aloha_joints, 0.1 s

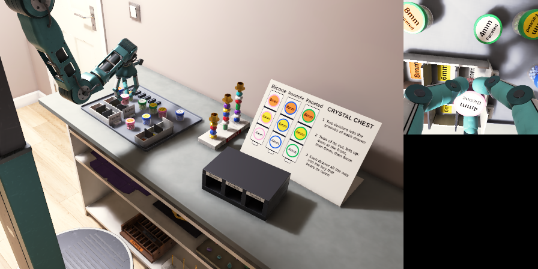R joints -7 10 103 33 -89 128, 456 103 947, 0 -1 -100, -41 -91 0, 27, tips 0 -12 153, 10 6 153, -36 21 153. Torso joints 805. Base. Camera -388 -1073 1728, 62 54 -57, 68 -74 3
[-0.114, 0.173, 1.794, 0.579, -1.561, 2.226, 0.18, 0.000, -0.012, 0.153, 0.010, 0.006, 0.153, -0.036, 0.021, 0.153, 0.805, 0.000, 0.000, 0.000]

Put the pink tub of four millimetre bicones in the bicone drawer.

[-0.108, 0.166, 1.779, 0.589, -1.547, 2.208, 0.08, 0.000, -0.010, 0.152, 0.008, 0.004, 0.153, -0.027, 0.016, 0.151, 0.805, 0.000, 0.000, 0.001]
